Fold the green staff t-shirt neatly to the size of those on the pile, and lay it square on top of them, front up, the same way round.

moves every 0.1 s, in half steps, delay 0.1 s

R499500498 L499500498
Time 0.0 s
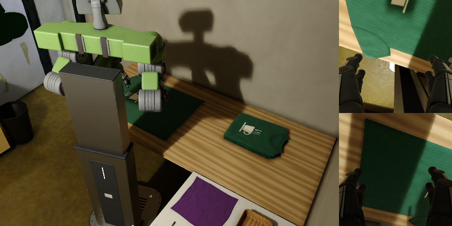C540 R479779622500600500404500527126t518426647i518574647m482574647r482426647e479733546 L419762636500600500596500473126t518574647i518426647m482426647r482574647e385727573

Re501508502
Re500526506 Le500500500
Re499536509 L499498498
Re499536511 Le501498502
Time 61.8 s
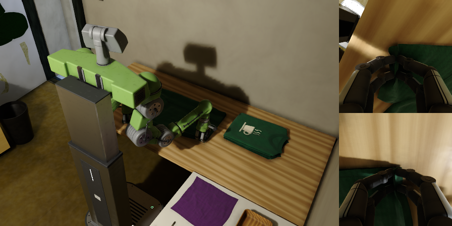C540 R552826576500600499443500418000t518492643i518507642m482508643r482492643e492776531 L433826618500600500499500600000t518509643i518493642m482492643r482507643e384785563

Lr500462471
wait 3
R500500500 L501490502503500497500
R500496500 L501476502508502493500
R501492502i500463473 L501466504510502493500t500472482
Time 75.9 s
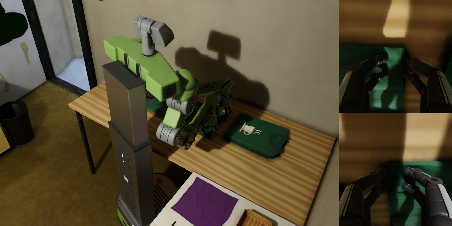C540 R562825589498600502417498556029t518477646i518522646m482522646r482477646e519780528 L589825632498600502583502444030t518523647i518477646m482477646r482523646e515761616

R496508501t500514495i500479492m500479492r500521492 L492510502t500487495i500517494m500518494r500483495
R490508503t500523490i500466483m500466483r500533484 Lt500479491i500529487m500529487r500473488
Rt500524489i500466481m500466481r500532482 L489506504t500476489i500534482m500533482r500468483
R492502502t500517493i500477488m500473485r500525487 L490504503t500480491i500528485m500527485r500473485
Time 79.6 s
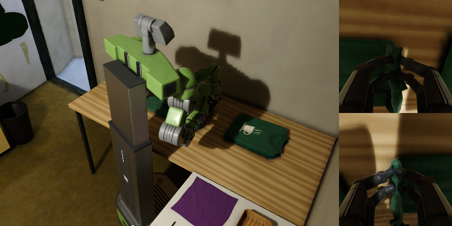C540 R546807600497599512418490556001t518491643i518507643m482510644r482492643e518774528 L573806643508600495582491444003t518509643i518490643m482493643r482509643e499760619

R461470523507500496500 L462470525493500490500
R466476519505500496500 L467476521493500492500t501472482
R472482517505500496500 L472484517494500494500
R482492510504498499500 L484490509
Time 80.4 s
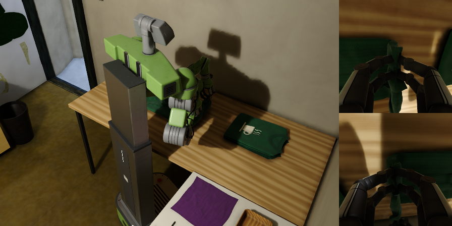C540 R538800606500598518417490555001t518491643i518507643m482510644r482492643e518774529 L565800649516598489581480445003t518509643i518491643m482493643r482510643e489761621

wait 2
R499498498 L497496499
R499488498e499482496 L497488499
R499472498e499466496 L497474499
R497458499e499456498 L500458500e500458500
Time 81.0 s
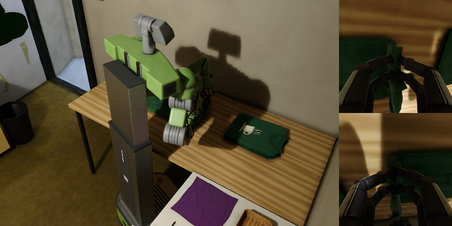C540 R538799606500598518417490555001t518491643i518507643m482510644r482492643e518772529 L565799649516598489581481445003t518509643i518491643m482493643r482510643e489760621

R497448499e500448500 L497446499e500450500
R497440499e500440500 L499438498e500442500
R497434499e501440502 L499434498e501440502
R499440498e501446502 L499440498e501446502
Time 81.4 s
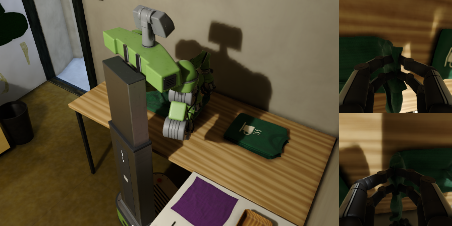C540 R538789606500598518417490555001t518491643i518507643m482510644r482492643e517761528 L565789649516598489581480445003t518509643i518491643m482493643r482510643e489749621

R500448500e501450502 L498446501e500452500
R497454499e500454500 L497454499e500454500
R497456499e500456500 L499456498e498456501
R497466499e499464498 L499466498e497462499
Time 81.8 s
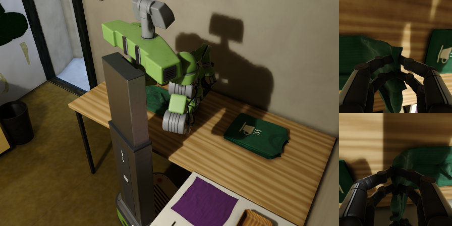C540 R538777606500598518417490555001t518491643i518507643m482510644r482492643e518750529 L565777649516598489581480445003t518509643i518491643m482493643r482510643e489739621

R499480498e499478498 L497480499e498476501
L497494499
hold
hold
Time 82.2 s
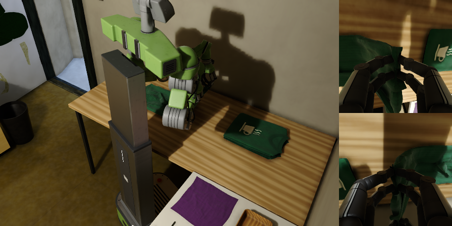C540 R538773606500598518417490555001t518491643i518507643m482510644r482492643e517745528 L565773649516598489581480445003t518509643i518491643m482493643r482510643e489733621

hold
hold
B499502500
B497508500
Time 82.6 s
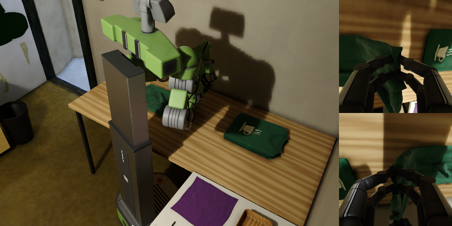C540 R538773606500598518417490555001t518491643i518507643m482510644r482492643e518745528 L565773649516598489581480445003t518509643i518491643m482493643r482510643e489733621

L497498499499500498500 B494516500
B491525500
B488533500
B485541500
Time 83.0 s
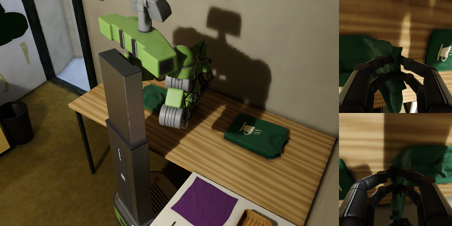C540 R532773609500598518417490555001t518491643i518507643m482510644r482492643e512745532 L559773653516598489581480445003t518509643i518491643m482493643r482510643e483733624

B483548500
B481554500
B479558500
R498500501 L498498501 B477562500
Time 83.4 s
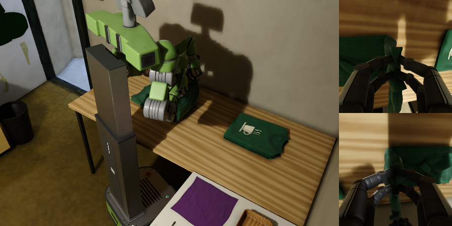C540 R516773621500598518417490555001t518491643i518507643m482510644r482492643e495745544 L543773664517598489581480445003t518509643i518491643m482493643r482510643e466733636

B476564501
B476565501
B476566500
B477565500
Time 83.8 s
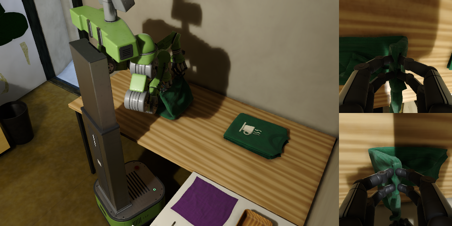C540 R489773639500598518417490555001t518491643i518507643m482510644r482492643e472745559 L516773682517598489581480445003t518509643i518491643m482493643r482510643e443733652

B478563500
B479559500
B480555500
B482549500
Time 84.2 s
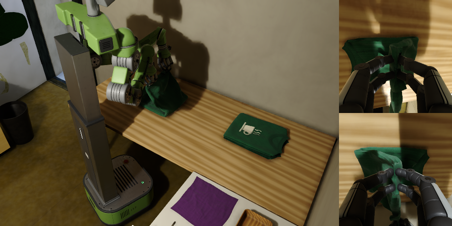C540 R466773655500598518417490555001t518491643i518507643m482510644r482492643e448745576 L493773698517598488581480445003t518509643i518491643m482493643r482510643e420733668

B484542500
B487535500
B490527500
B493519500
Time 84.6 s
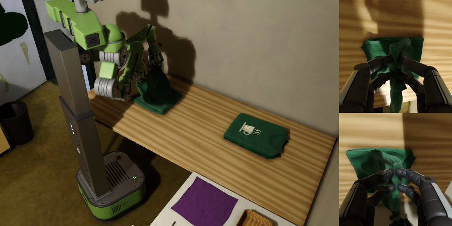C540 R450773665500598518417491555001t518491643i518507643m482510644r482492643e432745586 L477773708517598488581479445003t518509643i518491643m482493643r482510643e403733679

B496510500
hold
hold
hold
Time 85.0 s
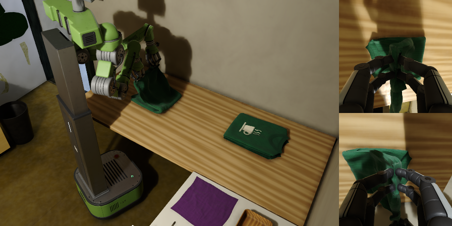C540 R447773667500598518417490555001t518491643i518507643m482510644r482492643e427745589 L474773710517598488581480445003t518509643i518491643m482493643r482510643e399733682

hold
hold
hold
hold
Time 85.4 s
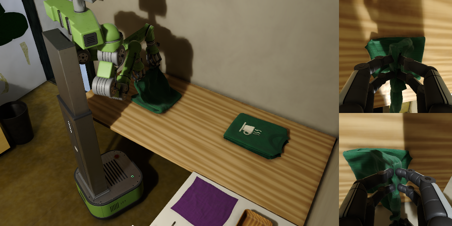C540 R448773666500598518417490555001t518491643i518507643m482510644r482492643e428745589 L475773709517598489581480445003t518509643i518491643m482493643r482510643e399733682

hold
hold
hold
hold
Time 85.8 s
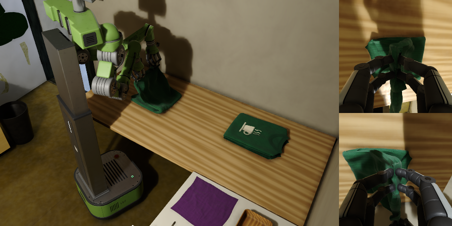C540 R448773667500598518417490555001t518491643i518507643m482510644r482492643e427745589 L475773710517598489581480445003t518509643i518491643m482493643r482510643e399733682

hold
R491510505 L491510505499500496500
R483522512498500501500 L482522510496500493500
R478530515496500501500 L478532515496500493500
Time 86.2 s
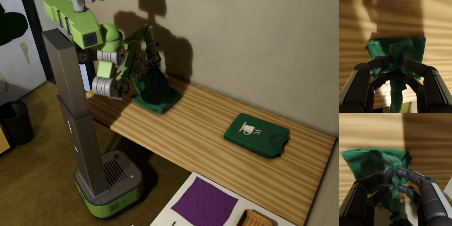C540 R447774667500598518417490555001t518491643i518507643m482510644r482492643e428746590 L474774710518598488581478445003t518509643i518491643m482493643r482510643e398734682

R476534518497500503500 L476536518495500491500
R475540520497500503500 L474540519495500491500
R475546520495500504500 L472546519495500491500
R476550518495500504500 L474550519496500493500
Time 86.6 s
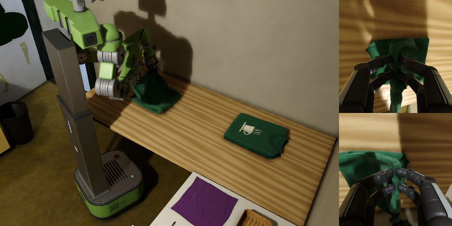C540 R442782672498599514417491555001t518491643i518507643m482510644r482492643e428749593 L469782714524596484579471446002t518509644i518491643m482493642r482510643e393739682

R478552517495500504500 L476554518496500495500
R477554520497500503500 L478554517
R479556519497500503500 L478556517499500496500r500460471
R480558517495500504500 L480558515
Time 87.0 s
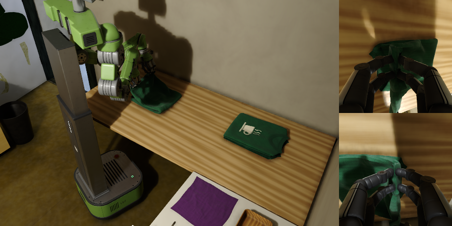C540 R437794676496599510417491555001t518491643i518507643m482510644r482492643e428754596 L465794718527595482578468447002t518509644i518491643m482493642r482510643e389744682

R483558514495500504500 L483560512
R487556511497500503500 L486556509
R490554507499500503500 L490554507
R493550504 L491550505
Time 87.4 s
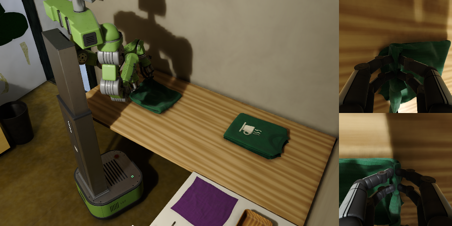C540 R434806679493600506418491556001t518491643i518507643m482510644r482492643e428757600 L461806721528594481578467447002t518509644i518491643m482493643r482510644e386749682

R495548504501500502500 L492546502
R496542501499500503500e500504500 L494540502e501522502
R496532501e501502502 L498532501
R497518499 L499518498
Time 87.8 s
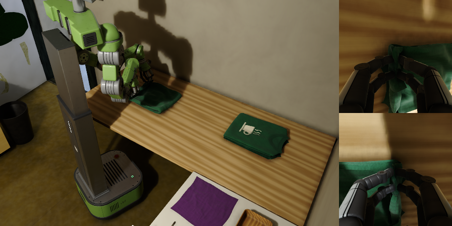C540 R433815680492600506418490556001t518491643i518507643m482510644r482492643e428759600 L460815722527594481578467447002t518509644i518491643m482493643r482510644e386752682

L499504498
hold
hold
hold
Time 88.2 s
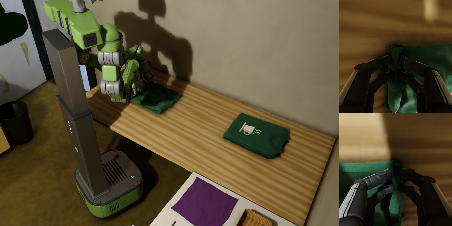C540 R433818680492600506418490556001t518491643i518507643m482510644r482492643e428760600 L460818722528594481578467447002t518509644i518491643m482493643r482510644e386754682

R499500498
hold
L501500497
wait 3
R496500499 L496498499501500502500
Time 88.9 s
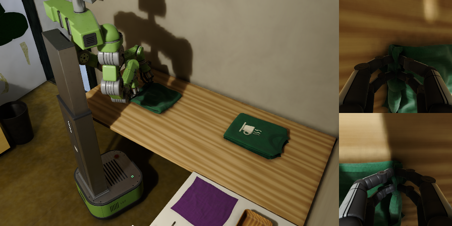C540 R433818680492600506418490556001t518491643i518507643m482510644r482492643e428760600 L461818722528594482578467447002t518509644i518491643m482493643r482510644e386754682

R492500502501500502500i500463473m500460470r500538472 L492500502501500504500i500538473
R491500505t500520489i500471483m500468480r500530482 L490500503t500479489i500530483m500528483r500469481
R491500505503500501500t500504498i500492497m500489495r500509497 L491498505503500501500t500496498i500509497m500507497r500490496
R489500504503500501500t500491503i500511503m500508502r500490503 L489498506503500501500t500509502i500491503m500489503r500508502
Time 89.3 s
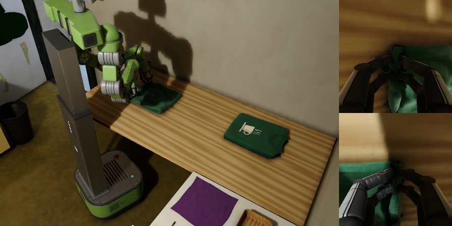C540 R432818681491599506418489556001t518490644i518507643m482510644r482492643e428760601 L459818723526595482578469447003t518510644i518491643m482493643r482510644e386753682

R489498504503500503500t500491503i500512504m500509502r500489504 L487496506t500509503i500490503m500488504r500509503
R487496506t500486503i500519504m500516502r500482503 L487494506501500502500t500514503i500485503m500483504r500516503
R487494506t500495501i500507502m500507501r500493502 L487494506t500506502i500493502m500492502r500507502
R487490506501500502500t500494500i500507500m500507500r500493500 L489492506t500506500i500493500m500493500r500507500
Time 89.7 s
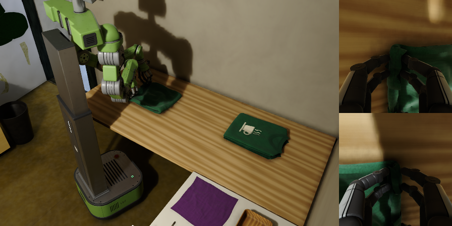C540 R429818683489599508418487556026t518479647i518521647m482521647r482479647e428760601 L457817725525595483579470446027t518522647i518479647m482479647r482521647e385753682

R489486506501500504500t500498500i500502500m500502500r500498500 L489488504t500501500i500498500m500499500r500502500
R491476505t500495500i500505500m500505500r500495500 L490476503499500498500t500504500i500496500m500496500r500505500
R496462501t500498500i500502500m500502500r500498500 L494462502499500496500t500502500i500498500m500498500r500502500
R503446495t500495500i500506500m500506500r500495500 L501444497497500497500t500505500i500494500m500494500r500506500
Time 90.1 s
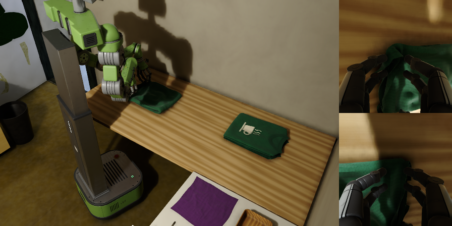C540 R427814684488599508418485556035t518474647i518525647m482525647r482475647e428759602 L455814726526595483579469446034t518525647i518475647m482475647r482525647e384753682

R512436490499500498500t500498500i500502500m500502500r500498500 L510436491t500501500i500498500m500498500r500501500
R524434482499500496500t500494500i500507500m500507500r500494500 L526432481501500502500t500506500i500494500m500494500r500506500
R538438473496500495500t500498500i500502500m500502500r500498500 L541438470504500505500t500502500i500498500m500499500r500502500
R553454462496500495500t500493500i500507500m500507500r500493500 L555454462507500508500t500507500i500493500m500493500r500507500
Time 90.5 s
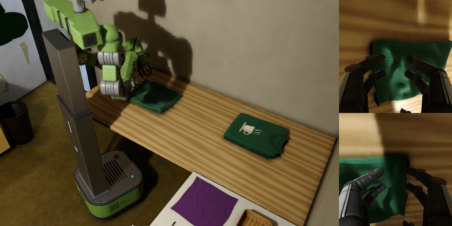C540 R431801682489599508418487556045t518470647i518530647m482530647r482470647e428756602 L458801724526595483579469447044t518530647i518470647m482470647r482529647e385750682

R558470459496500495500 L560470458507500510500r500506500
R540486468 L540484468
L515492487
hold
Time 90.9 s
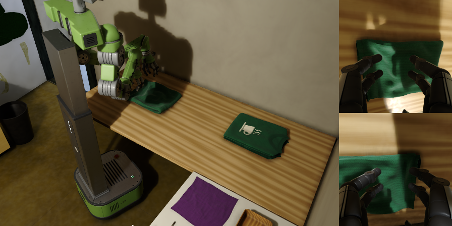C540 R441795675492599506418490556055t518464647i518535647m482535647r482465647e429753599 L468796717521597486580475446054t518535647i518465647m482465647r482535647e392747682

hold
hold
hold
R501500497
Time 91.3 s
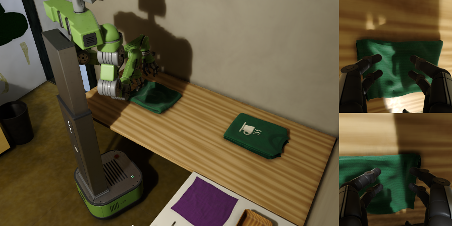C540 R440795675492600506418490556055t518464647i518536647m482536647r482465647e429753599 L468795718521597486580475446055t518535647i518465647m482465647r482536647e392747682

R503500497
hold
hold
hold
R497504499e500498500 L499504498e503510501
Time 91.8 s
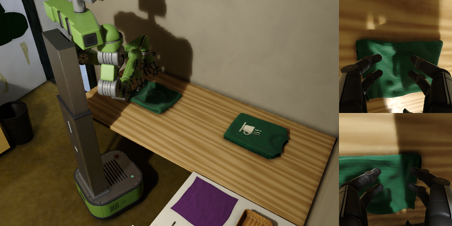C540 R441796675492600506418490556055t518464647i518536647m482536647r482465647e429753599 L468795717521597486580475446055t518535647i518465647m482465647r482536647e392747682

R499518498e501516502 L499516498e503522501
R499534498e501538502 L499534498e503536501
R499544498e501550504 L499544498e503548501
R499544498e501548502 L499544498e500548500
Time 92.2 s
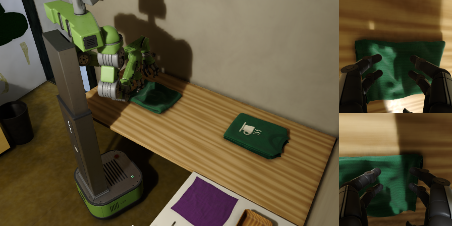C540 R441799675492600506418490556055t518464647i518536647m482536647r482465647e429757599 L468799717521597486580475446055t518535647i518465647m482465647r482536647e392751682

R499536498e501536502 L499534498e503536501
R499520498e501518502 L499518498e503520501
Re500504500
hold
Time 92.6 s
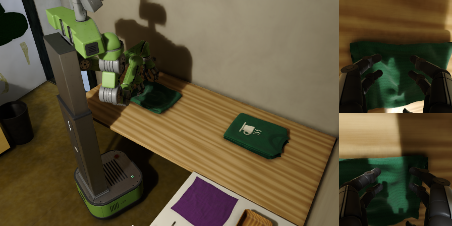C540 R441807675492600506418490556055t518464647i518536647m482536647r482465647e429764599 L468807717521597486580475446055t518535647i518465647m482465647r482536647e392759682

hold
hold
L497500499
B503494498
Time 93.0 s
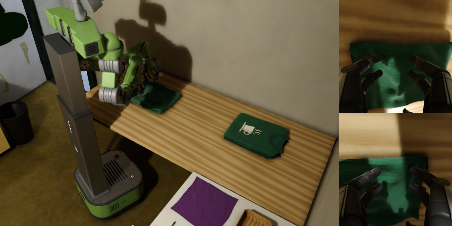C540 R441807675492600506418490556055t518464647i518536647m482536647r482465647e429764599 L468807717521597486580475446055t518535647i518465647m482465647r482536647e392759682

R497498499 B509482493
B516468488
B520459484
R512502492 B521458483
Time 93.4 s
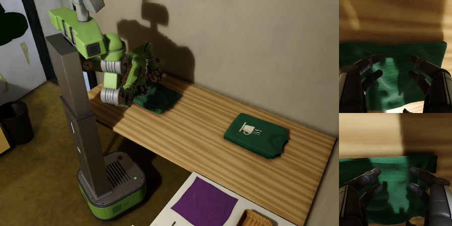C540 R447807671493600505419491558055t518464647i518536647m482536647r482465647e436764594 L474807713522597485579474444055t518535647i518465647m482465647r482536647e400759679

B517465486
B510479492
hold
L482496508
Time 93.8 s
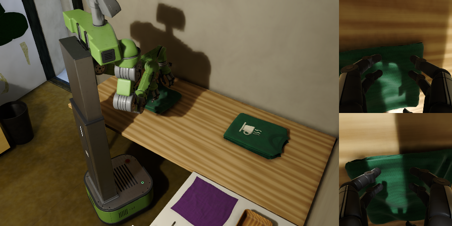C540 R467807659491599507421489561056t518464647i518536647m482536647r482465647e449764584 L497807699519597486577476441055t518535647i518465647m482465647r482536647e417759670

hold
hold
hold
hold
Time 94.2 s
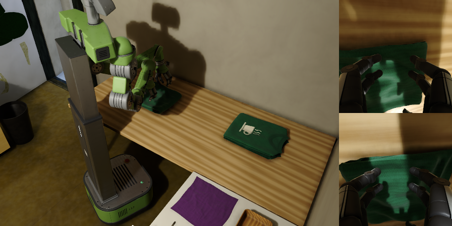C540 R463807661493600506421491561056t518464647i518536647m482536647r482465647e448764585 L493807702521597485577474441055t518535647i518465647m482465647r482536647e416759670

hold
hold
hold
hold
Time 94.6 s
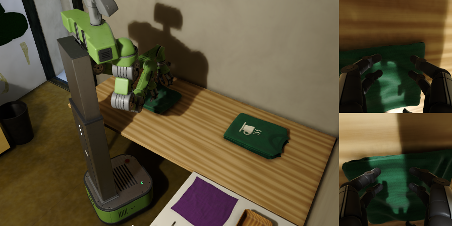C540 R465807660492599506421490561056t518464647i518536647m482536647r482465647e449764585 L494807701520597485577475441055t518535647i518465647m482465647r482536647e416759670

R513500489t500501500i500498500m500499500r500501500 L512500490504500505500t500499500i500501500m500501500r500499500
R531502478500498500500t500503500m500497500r500502500 L529502478507498510500t500498500i500502500m500502500r500497500
R545504469t500505499i500492499m500493499r500508499 L541502470511498513500t500495499i500506499m500506499r500494499
R551504463500496500500t500502500i500498500m500498500r500502500 L544504465512496517500t500497500i500502500m500502500r500498500
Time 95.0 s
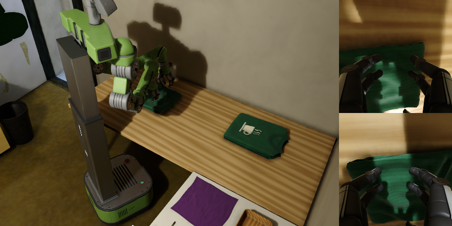C540 R468807658492600506421490560052t518466647i518534647m482534647r482466647e449764584 L497807699516598488578480441052t518534647i518466647m482466647r482534647e419758670

R555502462500496500500t500504499i500494499m500495499r500505499 L547502464514496519500t500495499i500506499m500506499r500494499
R555502462500496500500t500511498i500486497m500486497r500513497 L549502464514496519500t500490498i500514497m500514497r500486497
R553504462499496498500t500501500i500499500m500499500r500501500 L547502464512496517500t500498500i500503500m500503500r500497500
R551504463499496498500t500506499i500492498m500492499r500509498 L544504465512496517500t500494499i500508499m500508499r500492499
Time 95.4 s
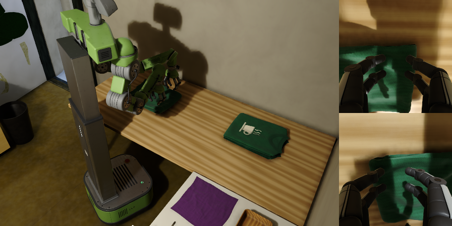C540 R480808650491599506419489558034t518474645i518524645m482524645r482476645e449764580 L507808691502600498581497442034t518526646i518476645m482476645r482524645e431754669

R544504467t500498502i500505502m500504502r500496502 L538502469511498515500t500503501i500495502m500495502r500504502
R534502475500498500500t500499501r500497501 L530500476510498512500
R519502486i500505501 L517500486r500505501
R505500494i500502500 Li500498500m500498500
